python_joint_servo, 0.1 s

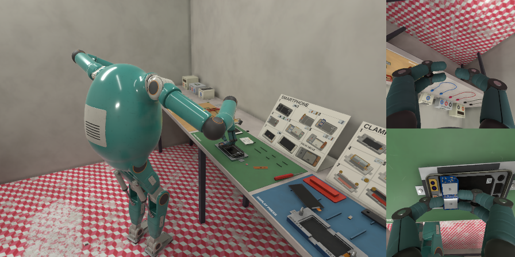R joints -10 68 16 121 71 -96 142, 268 -463 37, -2 1 -100, -51 -86 0, 22, tips 0 -20 129, 12 19 130, -12 19 130. L joints 39 109 -46 130 -100 44 141, 387 383 116, 37 -9 -92, -5 99 -12, 14, tips 0 16 129, 12 -15 131, -12 -15 131. Torso joints 472. Base. Camera -706 -959 626, 73 54 -42, 59 -81 -2
right.servo_j([-0.173, 1.190, 0.272, 2.120, 1.239, -1.669, 2.473])
right.gripper.move(0.022)
right.move_thumb(0.000, -0.020, 0.129)
right.move_index(0.012, 0.019, 0.130)
right.move_middle(-0.012, 0.019, 0.130)
left.servo_j([0.673, 1.899, -0.799, 2.263, -1.752, 0.775, 2.453])
left.gripper.move(0.014)
left.move_thumb(0.000, 0.016, 0.129)
left.move_index(0.012, -0.015, 0.131)
left.move_middle(-0.012, -0.015, 0.131)
torso.move(0.472)
base.move(0.000, 0.000, 0.000)

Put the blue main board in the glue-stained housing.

right.servo_j([-0.176, 1.181, 0.263, 2.115, 1.226, -1.657, 2.466])
right.gripper.move(0.019)
right.move_thumb(0.000, -0.018, 0.128)
right.move_index(0.012, 0.018, 0.130)
left.move_index(0.012, -0.014, 0.131)
left.move_middle(-0.012, -0.014, 0.131)
